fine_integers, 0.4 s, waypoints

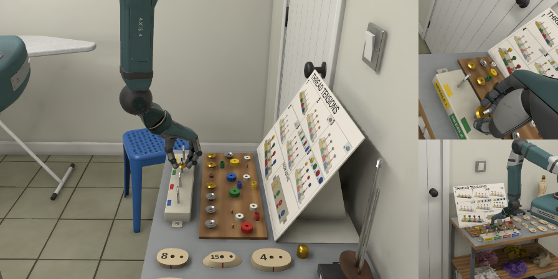R 489 76 60, 0 0 -100, 99 14 0, 20, tips 15 28 125, 21 64 125, 4 62 126. Camera 329 -836 615, 22 86 -46, 97 -25 0
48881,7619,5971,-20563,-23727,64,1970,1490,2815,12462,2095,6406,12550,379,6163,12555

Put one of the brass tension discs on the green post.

48875,7625,4454,-20600,-23727,78,449,1607,3315,12353,2041,5974,12434,397,5984,12467
